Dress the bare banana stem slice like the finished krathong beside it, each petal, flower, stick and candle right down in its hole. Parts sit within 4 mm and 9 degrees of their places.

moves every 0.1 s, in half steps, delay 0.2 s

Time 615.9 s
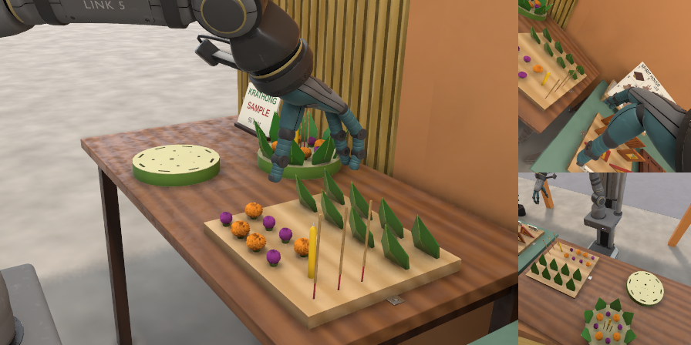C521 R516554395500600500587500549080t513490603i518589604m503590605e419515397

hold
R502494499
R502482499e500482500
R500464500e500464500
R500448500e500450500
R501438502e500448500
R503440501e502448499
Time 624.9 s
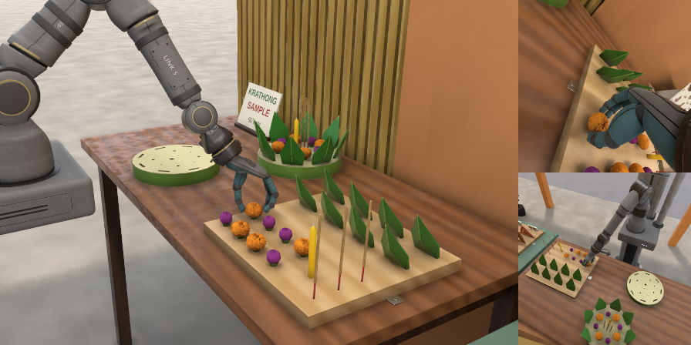C521 R500620511502599483600500508036t513515604i518564605m504564605e426511523

Ri500498500m500499500
Rt500506499i500497499
Ri500498499m500500499
R500498500t500508499i500496499m500498499
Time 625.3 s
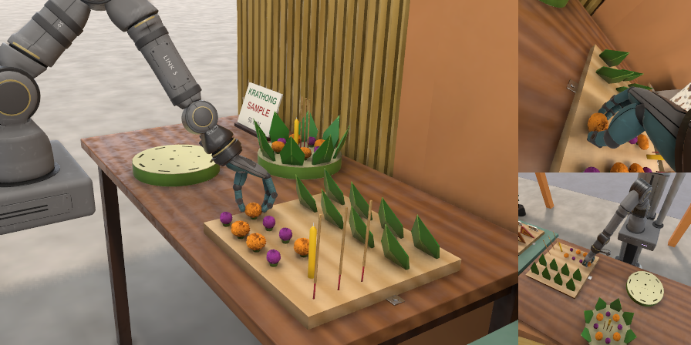C521 R500620511502599483600500508031t513516605i518559606m504560606e426511523

R500480500t501506499m500497499
R501460502
R495442509500498500500
R487436521500496500500
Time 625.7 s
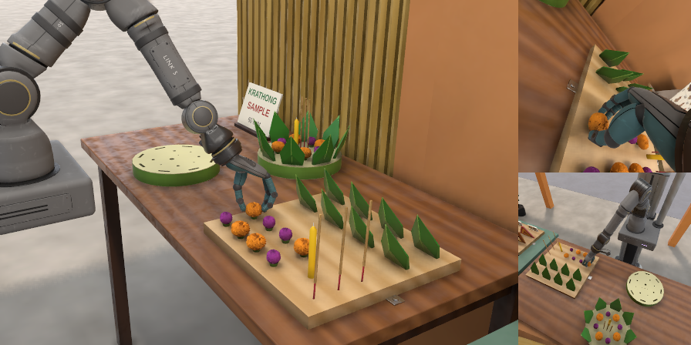C521 R500619511502599483600500508029t513518604i518559605m504560605e426510522

R471444549500488500500
R456460581500478500500
R448476613500460500500
R443486632499446503500
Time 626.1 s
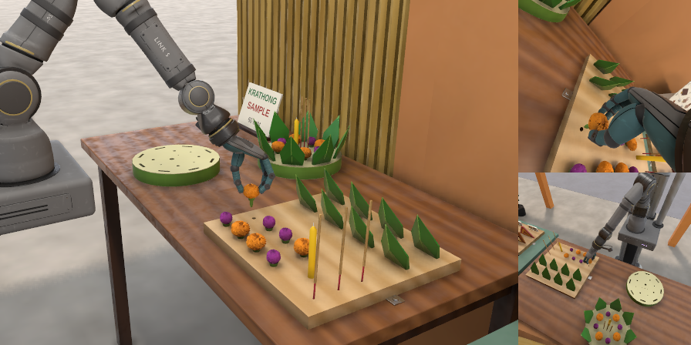C521 R498609515502599483599499511028t513518604i518559605m503559605e418504521

R442490641501436502500
R440490642501432502500
R433490639500430500500
R424490634500430500500
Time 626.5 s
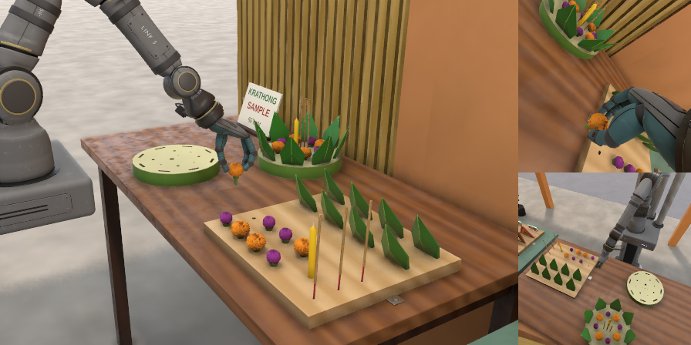C521 R488605536506598484592500538027t513519604i518558605m503559605e411500521

R407492626502428499500
R394492614503428501500
R382492602503428501500
R374490592501430502500
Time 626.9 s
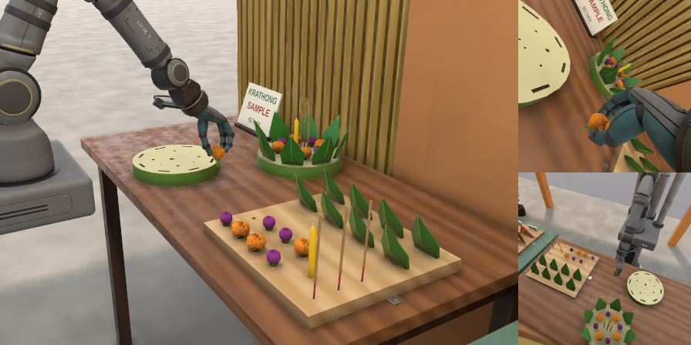C521 R476604560513598488569500573027t513519604i518558605m503559605e410498517

R371492585501432502500
R372494582503436501500
R385500577503448501500
R402506572503464501500
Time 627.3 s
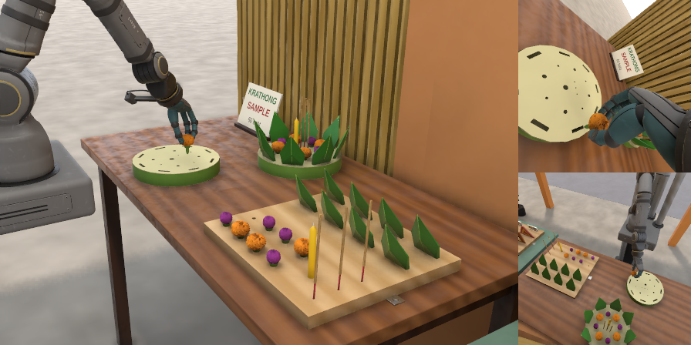C521 R457602575516598493537500593027t513519604i518558605m503559605e410497511

R429520558501480502500
R453530544501490502500
R477532523
R491528510
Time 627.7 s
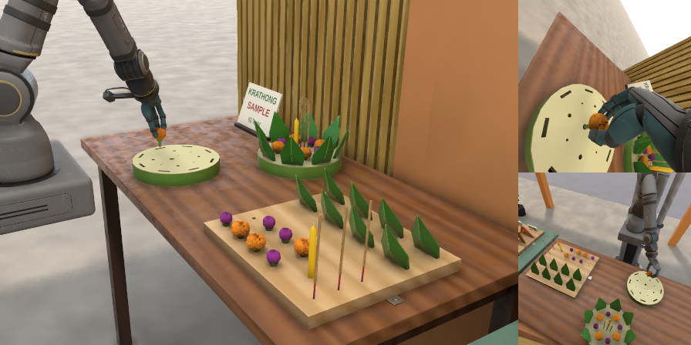C521 R437603590518598499508500600027t513519604i518558605m503559605e410498515

R498518501
hold
hold
hold
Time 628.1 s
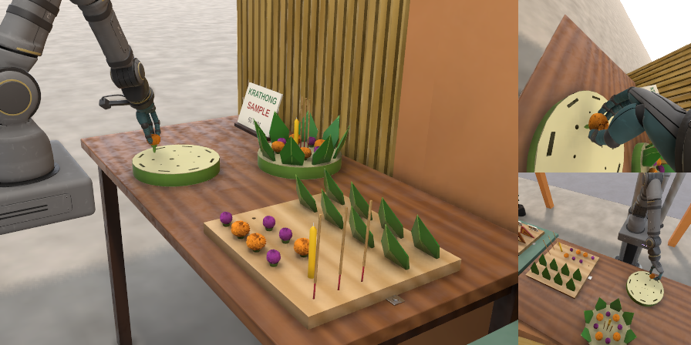C521 R433608593517599499506500600027t513519604i518558605m503559605e409500522

R499508498
R495516498
R495522498
R497520499
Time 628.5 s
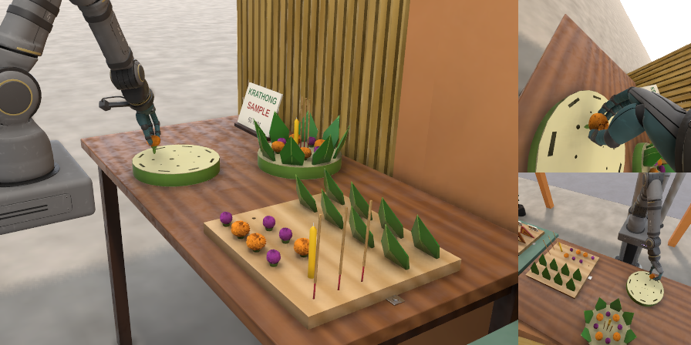C521 R433609593517599499506500600027t513519604i518558605m503559605e409500523

R502518499
R502516499
R502518499
R502518499
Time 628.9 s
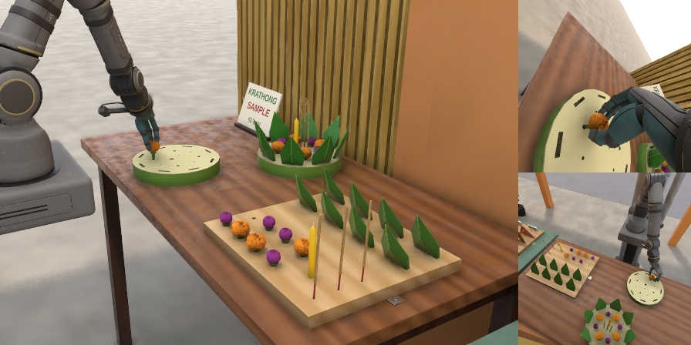C521 R432613593517599499506500600027t513519604i518558605m503559605e409501526

R502516499
R502512499
R499508498
hold
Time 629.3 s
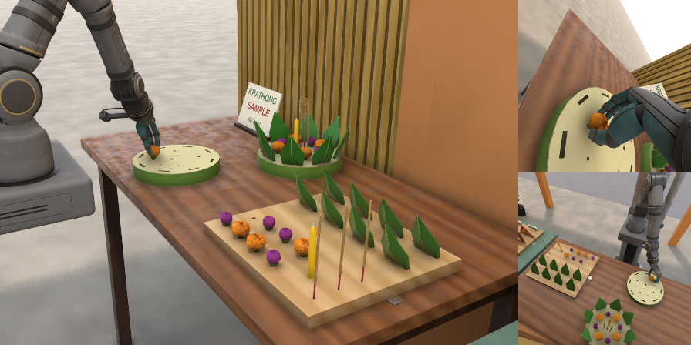C521 R433616593517599499506500600027t513519604i518558605m503559605e410503529

hold
hold
Rt499503500
Rt500501500i500499500m500499500
Rt500499500i500501500m500501500
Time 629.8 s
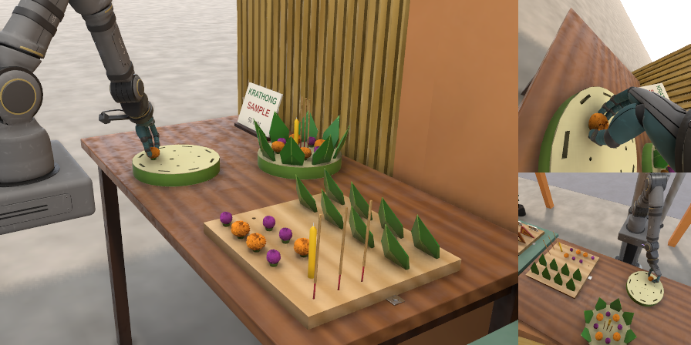C521 R432617593517599499506500600027t513519604i518558605m503559605e410503529

Ri500502500m500502500
Rt500498500i500503500m500503500
Rt500497500i500503500m500503500
Rt500494500i500507500m500506500
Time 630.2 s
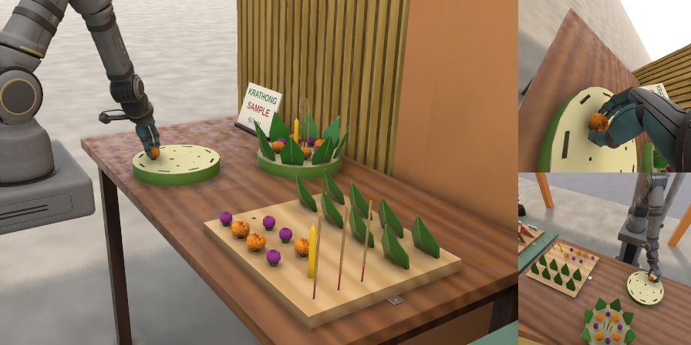C521 R432617593517599499506500600029t513518604i518559605m503560605e410503529

Rt500494500i500507500m500507500
Ri500506500
Rt500497500
hold
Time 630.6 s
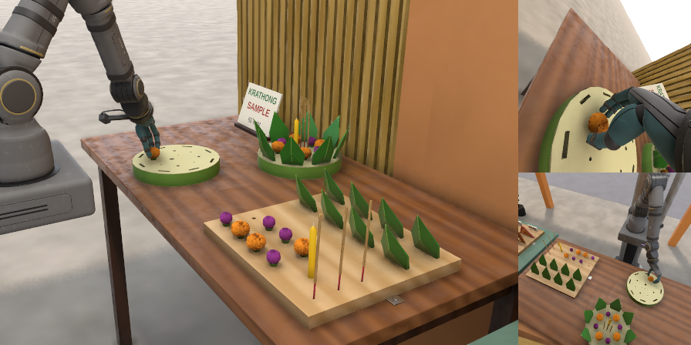C521 R432617593517599499506500600040t513513604i518565605m503566605e410503529

hold
R502498499
R502486499
R502472499
R504452494
R511444485500502500500
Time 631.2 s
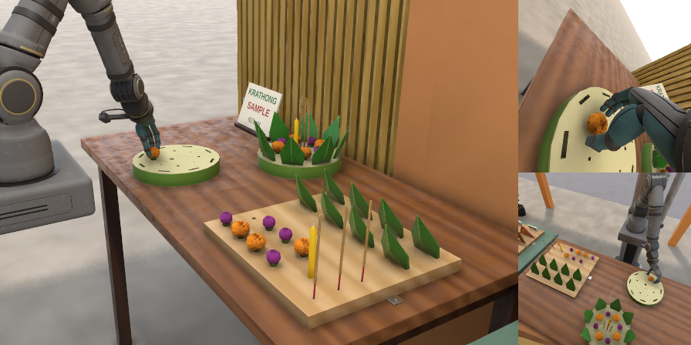C521 R432616593517599499506500600046t513510604i518568605m503569605e410503529

R531448461500508500500
R552464437500516500500
R577480415500530500500
R594492404498544501500
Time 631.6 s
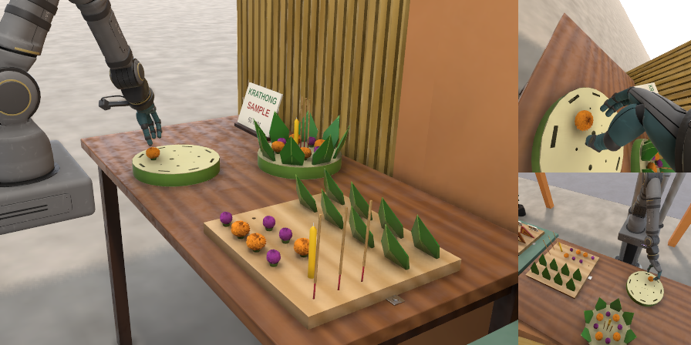C521 R435607589517598499509499600046t513510604i518568605m503569605e409499521

R607500399498556501500
R612502399500564500500
R613502396500568500500
R611502393500568500500
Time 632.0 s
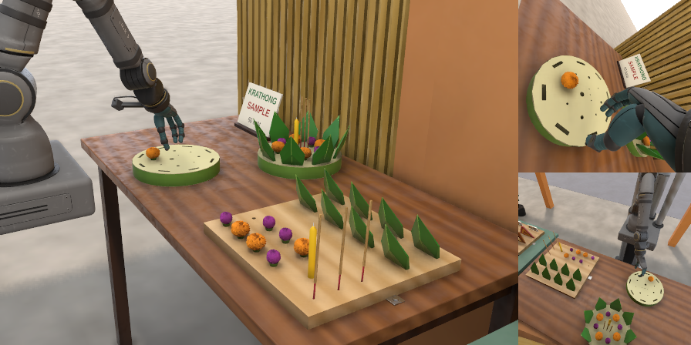C521 R451606573516599494534500594046t513510604i518568605m503569605e408497513

R604502387500570500500
R597502379497570499500
R583502372497570499500
R573502363497570499500
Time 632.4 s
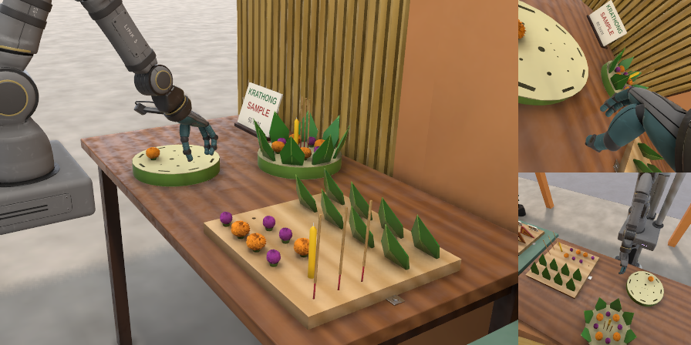C521 R469606554512599489569500572046t513510604i518568605m503569605e408497513

R559502356499570498500
R551502353499568498500
R544504351497568499500
R544506351498566501500
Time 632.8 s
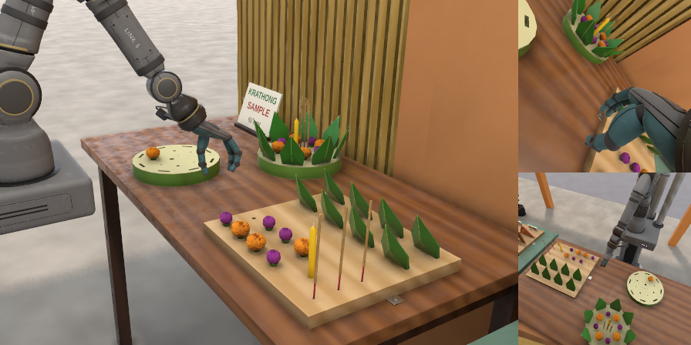C521 R481607530506599485593500537046t513510604i518568605m503569605e408497516

R544508358497558499500
R546512366497546499500
R542522389497530499500
R534534416500518500500
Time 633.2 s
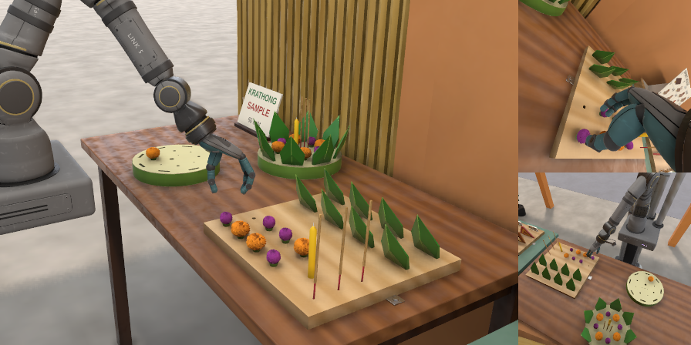C521 R488608505500599483600500501046t513510604i518568605m503569605e412500518

R523546451500508500500
R510552478
R502546495
R500534500
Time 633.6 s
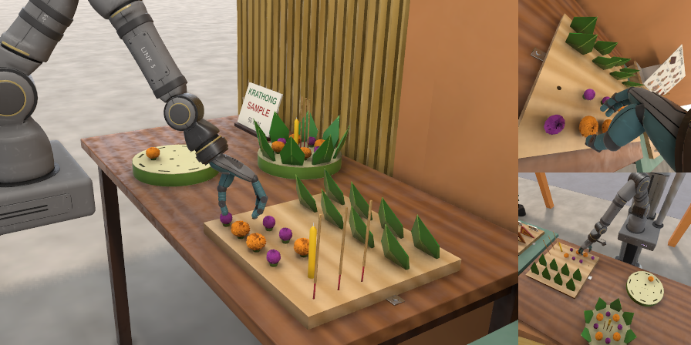C521 R493614491498599483599500489046t513510604i518568605m503569605e422504513

R500520500
hold
hold
hold
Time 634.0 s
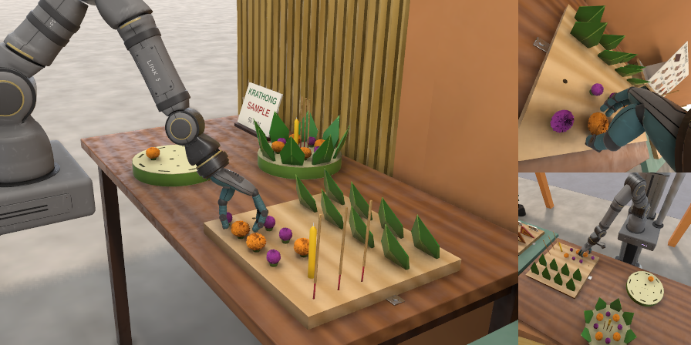C521 R493620490498598483599500489046t513510604i518568605m503569605e427508513

Rt500504500i500497500m500497500
Rt500506500i500495500m500495500
hold
Rt500505500i500495500m500495500
Rt500504500i500495500m500495500
Ri500495500m500495500
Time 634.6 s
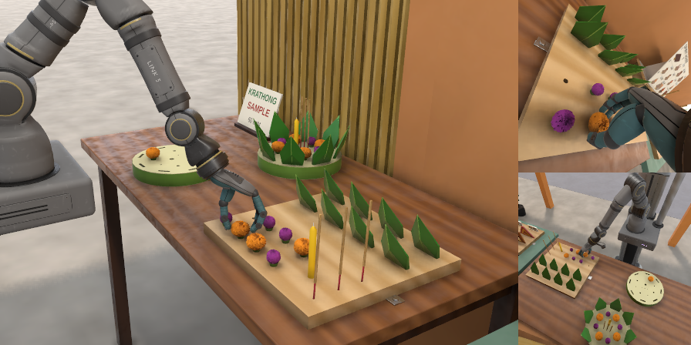C521 R493620490498598483599500490037t513515604i518564605m503565605e427508513

Rt500501500i500495500m500495500
Ri500499500m500499500
Rt500505499i500498499
Rt500506499
